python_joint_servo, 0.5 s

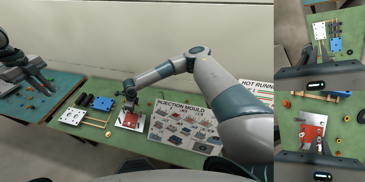R joints 91 15 -113 113 -99 69 29, 478 -5 940, 0 0 -100, 94 -33 0, 18. L joints 123 69 -109 120 -75 94 -60, 477 397 1198, 0 0 -100, 94 -33 0, 17. Torso joints 819. Base. Camera 135 -5 1542, 67 -7 -74, -10 -100 0
right.servo_j([1.583, 0.257, -1.970, 1.967, -1.727, 1.205, 0.503])
right.gripper.move(0.018)
left.servo_j([2.142, 1.205, -1.902, 2.089, -1.305, 1.649, -1.049])
left.gripper.move(0.017)
torso.move(0.819)
base.move(0.000, 0.000, 0.000)

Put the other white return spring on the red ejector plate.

right.servo_j([1.571, 0.256, -1.977, 1.962, -1.741, 1.199, 0.505])
right.gripper.move(0.000)
